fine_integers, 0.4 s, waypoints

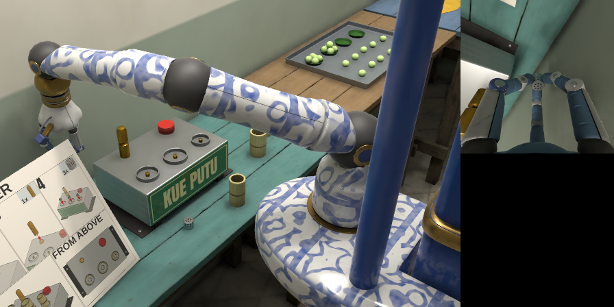R 647 262 889, 15 -8 -98, 99 -1 15, 17, tips 0 -16 146, 15 9 147, -15 8 146. Base. Camera -276 788 1573, 52 -63 -57, -77 -63 0
64696,26151,88863,21218,20842,747,1744,0,-1590,14617,1501,864,14676,-1482,823,14624,0,0,0

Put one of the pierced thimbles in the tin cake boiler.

59980,21602,98909,21696,20270,517,274,0,-765,14301,381,143,14113,-373,206,14084,2,-7,-1
